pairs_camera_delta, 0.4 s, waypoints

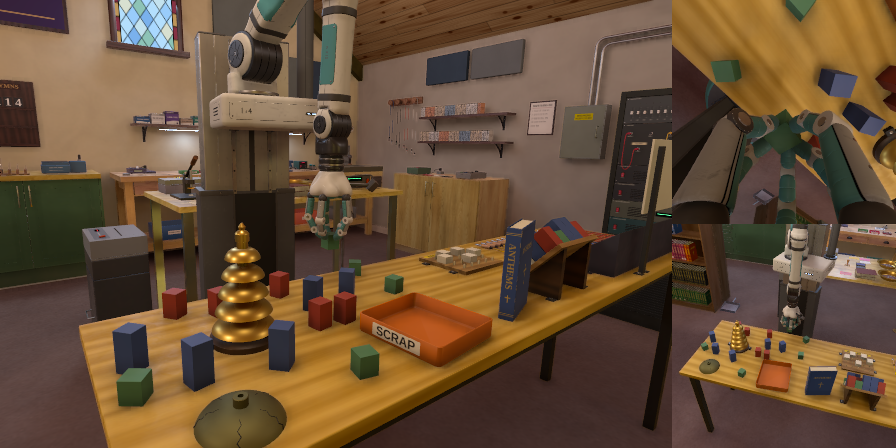R -15 22 969, -3 98 19, -84 8 -53, 25, tips 0 -23 147, 20 -6 146, 8 18 144, -7 18 145, -21 -6 145. Camera 1055, 2 -98 -19

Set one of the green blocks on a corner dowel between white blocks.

position x=+84 y=-3 z=+56 rotation rx=-0.1 ry=-1.2 rz=-0.4 grip=-15 thumb thumb_x=+0 thumb_y=+30 thumb_z=-19 index index_x=-36 index_y=+13 index_z=-30 middle middle_x=+4 middle_y=-32 middle_z=-17 ring ring_x=-3 ring_y=-34 ring_z=-18 little little_x=+34 little_y=+11 little_z=-27
